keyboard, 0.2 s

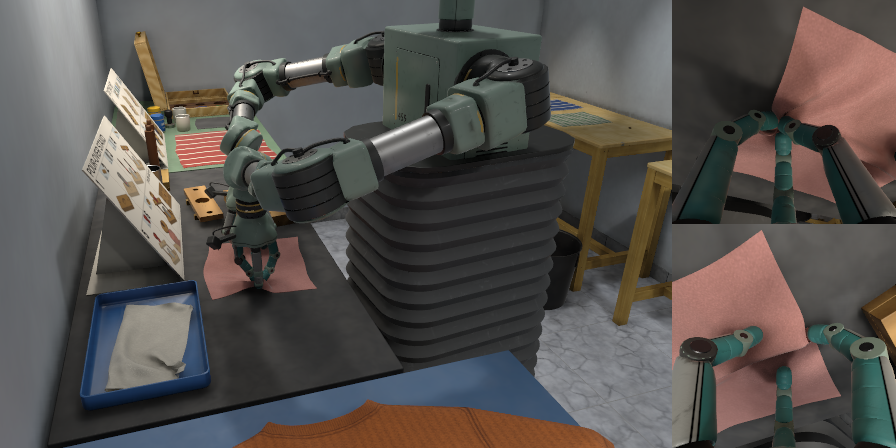R -207 592 1182, 0 100 -2, 73 1 68, 52, tips 0 -33 147, 31 18 147, -29 17 146. L -169 591 1010, -1 100 1, -95 -1 30, 3, tips 0 1 146, 11 -8 147, -12 -8 144. Base. Camera 607, 0 42 91, 100 1 0

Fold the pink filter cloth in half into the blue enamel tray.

R> d1 s1 x9 thumb 0 3 0 index -1 -1 0 middle 2 -1 0 L> x3
